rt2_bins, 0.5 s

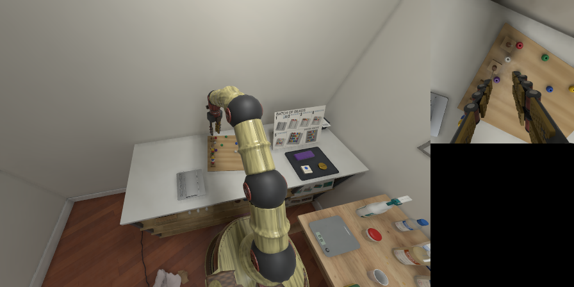R 763 43 999, 0 0 -100, 42 -91 0, 36. Base. Head -11 51. Camera 56 177 1746, 62 -12 -78, -19 -98 0

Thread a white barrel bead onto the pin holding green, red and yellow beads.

0 147 121 92 128 129 98 185 128 128 128 128 128
